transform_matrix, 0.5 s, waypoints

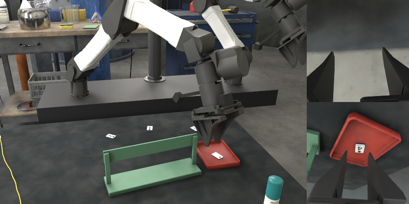R 466 45 41, 40 15 -90, -38 93 -1, 32. L 256 418 168, 61 33 -72, -54 84 -7, 75. Camera 1062 -222 425, -90 18 -40, 19 98 0
right matrix: -0.833 -0.379 0.404 0.466 -0.347 0.925 0.154 0.045 -0.432 -0.012 -0.902 0.041; gripper: 0.032
left matrix: -0.583 -0.535 0.611 0.256 -0.427 0.842 0.330 0.418 -0.691 -0.069 -0.720 0.168; gripper: 0.075

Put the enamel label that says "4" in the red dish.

right matrix: -0.811 -0.378 0.446 0.440 -0.331 0.926 0.183 0.040 -0.482 0.001 -0.876 0.112; gripper: 0.075
